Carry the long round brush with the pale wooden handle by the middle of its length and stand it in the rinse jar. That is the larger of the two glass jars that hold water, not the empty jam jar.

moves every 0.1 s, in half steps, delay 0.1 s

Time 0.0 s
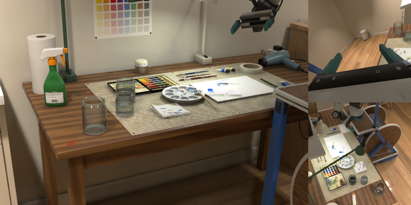C522 R589571599454521414416521550110

hold
R498502500504500501500
R494508499509500503500
R489516496517498503500
R483524497527496505500
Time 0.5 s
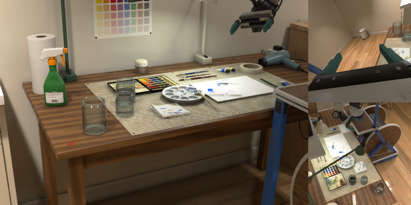C522 R588573599454524415416518550110

R479530498534496506500
R477534496536496508500
R477532496536496508500
R477532498538494507494
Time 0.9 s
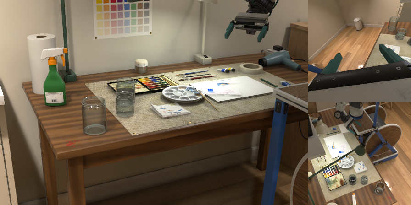C522 R584580598455542421413501550110

R478532500538492507500
R480532502538492505488
R478532502536492506500
R478532502536490506488
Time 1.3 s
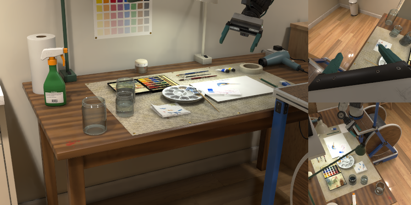C522 R579587598457561434411483542098

R478534504537490503500
R480532504537490503494
R480532504535488504500
R481532506535488504494
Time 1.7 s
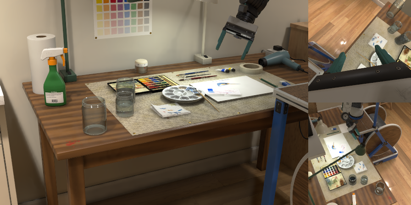C522 R574594599459576449409470528086

R479532508535488504500
R481532508535486502494
R481534508535486500500
R483534509536486499494
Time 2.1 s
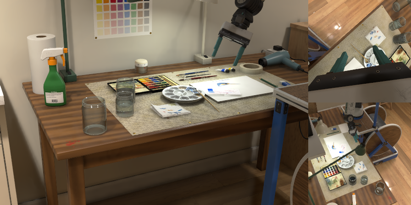C522 R569602601462587469408462506074

R485534509536484498500
R485534509534484498494
R486534511532484498500
R488534510534484496494
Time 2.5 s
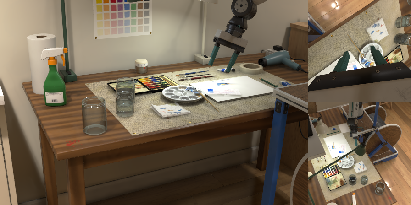C522 R566609603466593486407464488062

R488534510533484494500
R488532510531484494500
R492532512530484495500
R494532511531484492500
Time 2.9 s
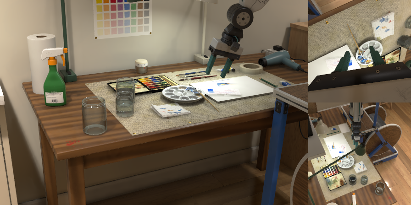C522 R563617605470595505409473469056

R494526509525486493500
R495518507517490495500
R499510504510494498500
R498504500504498499500
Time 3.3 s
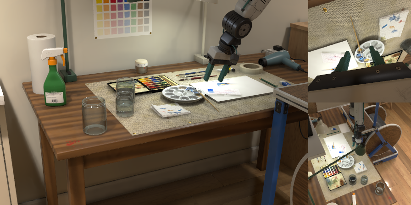C522 R562622607473595518411483457056

hold
hold
R500500502500500500470
R498514502
R497530505
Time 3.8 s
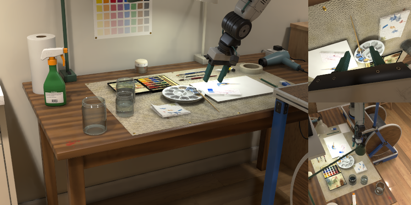C522 R562622607473594519412484456056

R493550507
R490564510
R489564508
R493554507
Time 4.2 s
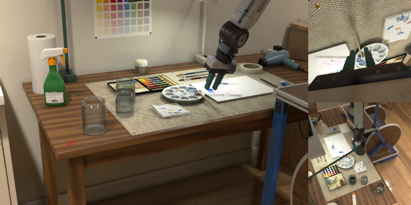C522 R560633608473594519412484456026

R495544505
R495534505
R496524503
R498514502
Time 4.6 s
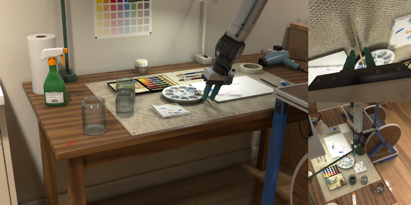C522 R559643610473594519412484456026

hold
hold
hold
R500500500500500500474
hold
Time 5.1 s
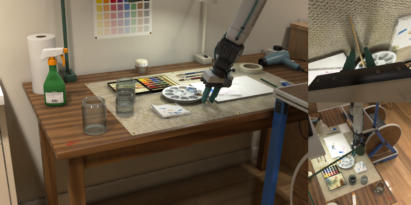C522 R559645610473594519412484456026

hold
hold
hold
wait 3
R498480500
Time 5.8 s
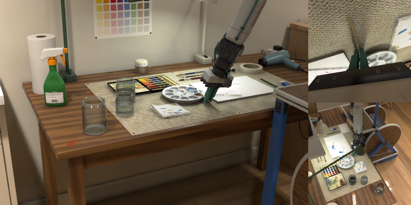C522 R559645610473594519412484456005

R492460499
R477438498494504501500
R459426497489510504500
R449428497483516505500
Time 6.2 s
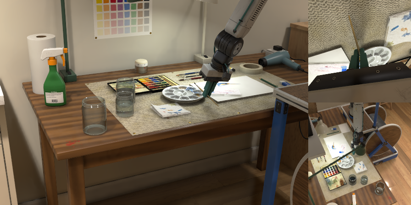C522 R556637610473595518411483458005

R444440494477520508500
R444452496475522509500
R449464497473522509500
R455472496473522509500
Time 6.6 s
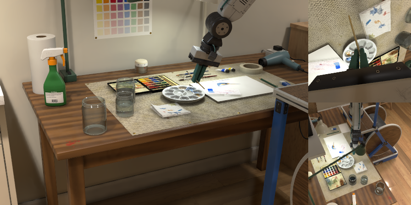C522 R544623609470595507407472474005

R459474497473522509500
R461476497473522509500
R463478497474522511500
R461478497474522511500
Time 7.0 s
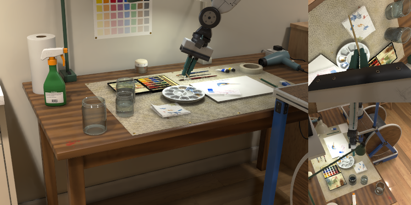C522 R535617608464593493407464497005

R461478497475522509500
R461478497475522509500
R463480497473522509500
R463480497473522509500
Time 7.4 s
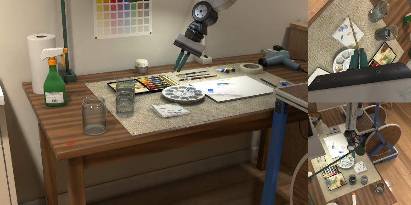C522 R526612607455588482411459520005

R461480497474524511500
R461480497474524511500
R461480499473522509500
R463478499473522509500
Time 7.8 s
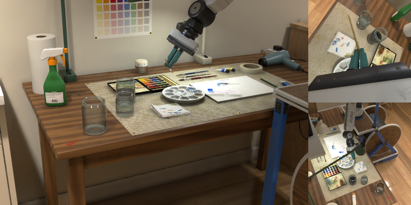C522 R518608607445580474420459543005

R465480496475520509500
R471484497481516508500
R480488500487512506500
R490492500492506503500
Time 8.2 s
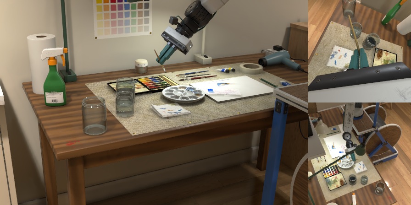C522 R510604606437571469430464562005

hold
hold
hold
R490496502496506501500
R478492502489510504500
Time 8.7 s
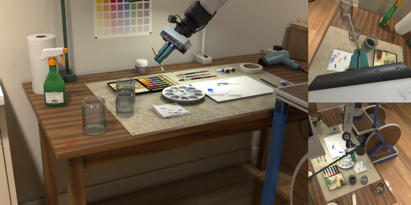C522 R509603606435569468432465565005

R464488504481516508500
R455486508477520508500
R448484507475522509500
R447484508473524509500
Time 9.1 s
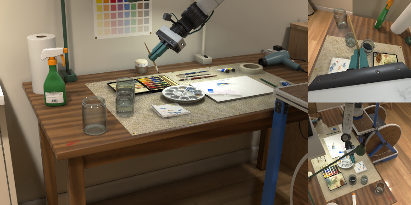C522 R501601607429562468441472576005

R447488508474524511500
R445488508474522511500
R438492505473522509500
R429494501473522509500
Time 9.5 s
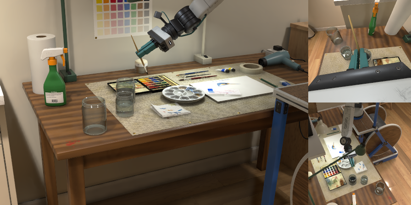C522 R489598609419551470457486589005

R422504494479520508500
R425516487485514507500
R455540490491508506500
R494560499
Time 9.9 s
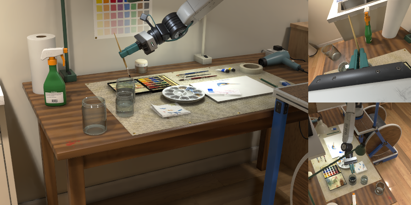C522 R473599607413542474471499596005

R513562504
R515556505
R513548504
R513544504
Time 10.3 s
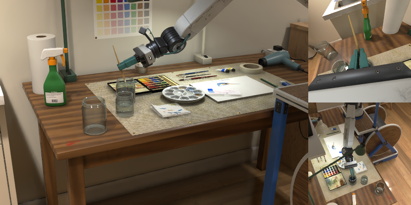C522 R473612608412540475472500596005

R511536502
R509530503
R506520501
R504514501
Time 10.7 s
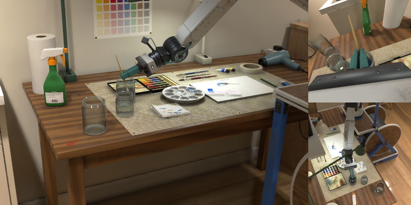C522 R475620608412540475472500596005

hold
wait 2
R500500500500500500510
hold
hold
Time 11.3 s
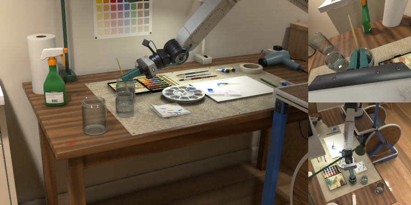C522 R476622609412540475472500596005

hold
hold
hold
R506496501
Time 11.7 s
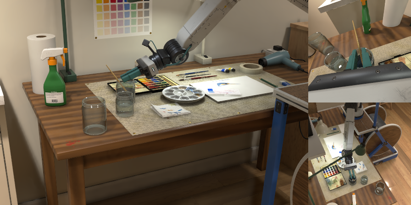C522 R476622609412540475472500596015

R517492503
R536480510500500498515
R556464516
R568450518503500493540
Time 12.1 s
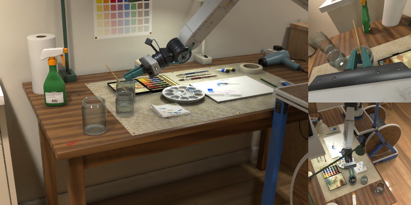C522 R480620610412540475472500596015

R573444519505500483540
R568440518508500474540
R560438518509500470535
R545442514508500474500
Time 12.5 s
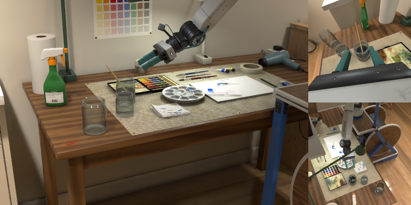C522 R495608614417551476472500596055

R526456511505500483500
R513476506503500491500
R504490501
hold
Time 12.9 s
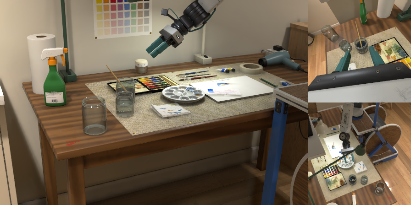C522 R502599616425562478472500596055

hold
hold
hold
hold
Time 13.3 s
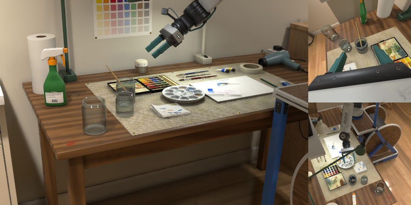C522 R502598616425562478472500596080

hold
hold
hold
hold
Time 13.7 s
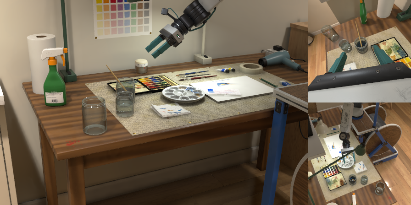C522 R502598616425562478472500596080

hold
hold
hold
hold
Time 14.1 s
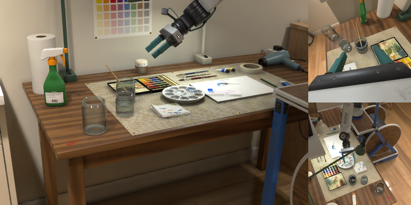C522 R502598616425562478472500596080

done
